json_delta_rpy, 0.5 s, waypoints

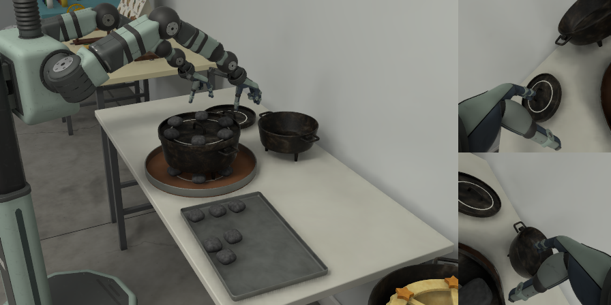R 683 -198 955, 0 -1 -100, 100 1 0, 81, tips 12 -8 104, 20 87 105, 6 87 106, -8 34 55. L 678 65 900, 1 0 -100, -100 0 -1, 81, tips 12 9 104, 20 -87 105, 5 -88 106, -9 -34 55. Base. Camera -463 -1518 1675, 56 69 -46, 78 -63 0

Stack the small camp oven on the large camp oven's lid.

{"right": {"position": {"x": 3.9, "y": -3.6, "z": -3.7}, "rotation": {"roll": 0.2, "pitch": 0.3, "yaw": 0.0}, "thumb": {"thumb_x": 0.0, "thumb_y": -0.1, "thumb_z": 0.0}, "index": {"index_x": -0.1, "index_y": 0.4, "index_z": -0.5}, "middle": {"middle_x": -0.1, "middle_y": -0.1, "middle_z": -0.1}, "ring": {"ring_x": 0.0, "ring_y": 0.0, "ring_z": 0.1}}, "left": {"position": {"x": 3.8, "y": -3.3, "z": -2.5}, "rotation": {"roll": 0.2, "pitch": 0.3, "yaw": 0.0}, "thumb": {"thumb_x": -0.1, "thumb_y": 0.2, "thumb_z": 0.5}, "index": {"index_x": 0.2, "index_y": 0.2, "index_z": 0.1}, "middle": {"middle_x": 0.0, "middle_y": 0.2, "middle_z": 0.0}, "ring": {"ring_x": 0.0, "ring_y": -0.1, "ring_z": -0.4}}, "base": {"forward": 89.0, "left": -58.9, "turn_left": -3.1}}
